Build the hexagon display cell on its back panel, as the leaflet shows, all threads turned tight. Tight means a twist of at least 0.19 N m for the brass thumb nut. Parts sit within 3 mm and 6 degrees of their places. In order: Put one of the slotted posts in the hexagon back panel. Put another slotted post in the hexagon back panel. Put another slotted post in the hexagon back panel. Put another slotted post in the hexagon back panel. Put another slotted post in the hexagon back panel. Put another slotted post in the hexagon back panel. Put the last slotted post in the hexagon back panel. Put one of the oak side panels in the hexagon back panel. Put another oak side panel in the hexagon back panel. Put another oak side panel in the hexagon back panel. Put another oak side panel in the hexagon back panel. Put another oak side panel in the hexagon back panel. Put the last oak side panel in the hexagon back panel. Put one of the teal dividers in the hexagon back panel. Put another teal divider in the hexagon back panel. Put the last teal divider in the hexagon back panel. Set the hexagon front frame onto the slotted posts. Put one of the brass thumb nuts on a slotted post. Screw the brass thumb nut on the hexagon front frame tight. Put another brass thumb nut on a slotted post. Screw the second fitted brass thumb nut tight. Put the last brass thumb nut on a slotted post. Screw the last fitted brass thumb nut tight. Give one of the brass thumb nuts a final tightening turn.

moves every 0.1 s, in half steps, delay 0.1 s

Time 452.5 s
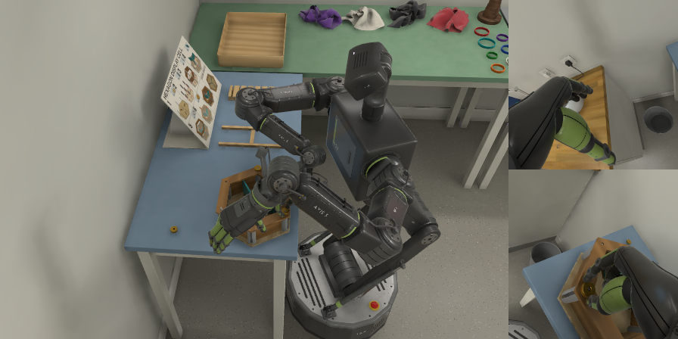C547 R515808488501600500409501458008t507529625i523560626m507545569r490542562l478541556e487748556 L483726410500600501596500526096t515512623i521394624m504394625r487393622l472396602e564725405

Rt513517495
Rt512518494
Rt507518495
Rt506511497i500490497
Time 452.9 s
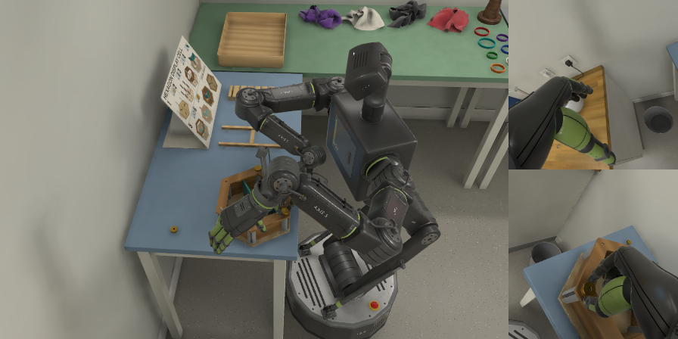C547 R515808488501600500410501457011t511527625i517562626m507545569r490542562l478541556e487748556 L484726410500600501596500526096t515512623i521394624m504394625r487393622l472396602e564725405

Rt506501499i499500499
Rt506495500i498505500
hold
Rt501497500
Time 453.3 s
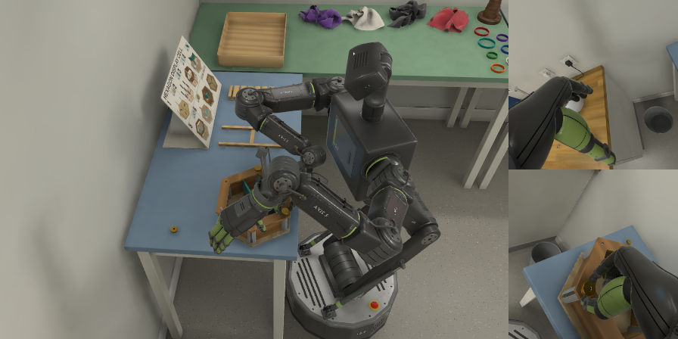C547 R515808489501600501409501458016t516524624i515565626m507545569r490542562l478541556e487748556 L484725411500600500596500526096t515512623i521394624m504394625r487393622l472396602e564725405

Ri500501500
Ri501501500
Ri500501500
Rt500501500i500502500m499500502r500500502l500499501
Rt499502500r500498504l500500502
Rt499501500i500502500m499500502l500500502
